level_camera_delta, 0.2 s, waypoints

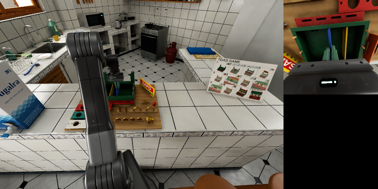R -191 558 704, 0 100 0, -100 0 -2, 5. Base. Head -32 42. Camera 675, 0 67 74, 100 0 0

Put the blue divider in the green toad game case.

R500527500500500500495 B500500500
